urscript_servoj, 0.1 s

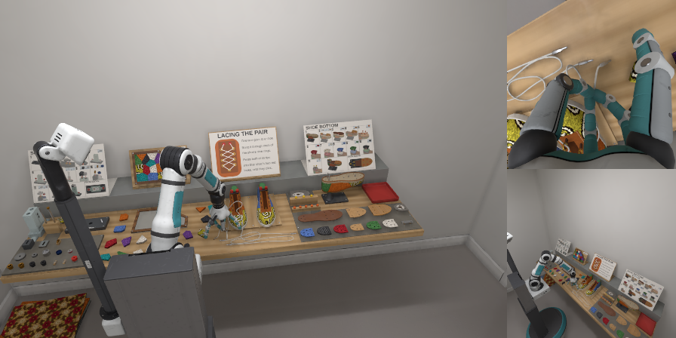R joints 25 25 120 1 36 -40, 467 -191 55, 0 1 -100, 97 24 0, 0, tips 0 -6 134, 89 -29 145, 5 4 136, -6 3 135, -89 -29 145. Torso joints 693. Base. Camera -833 -279 1203, 85 -6 -53, -10 -99 -5
servoj([0.4422, 0.4329, 2.0887, 0.0088, 0.6244, -0.6931])
rq_move(255)
set_thumb([0.000, -0.006, 0.134])
set_index([0.089, -0.029, 0.145])
set_middle([0.005, 0.004, 0.136])
set_ring([-0.006, 0.003, 0.135])
set_little([-0.089, -0.029, 0.145])
set_torso([0.693])
set_base([0.000, 0.000, 0.0000])

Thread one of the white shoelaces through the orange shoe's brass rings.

servoj([0.4594, 0.4573, 2.0656, 0.0062, 0.6214, -0.7082])
set_thumb([0.000, 0.004, 0.125])
set_index([0.090, -0.029, 0.145])
set_middle([-0.003, -0.004, 0.128])
set_ring([0.002, -0.003, 0.128])
set_little([-0.090, -0.029, 0.145])
set_base([0.000, 0.000, -0.0004])
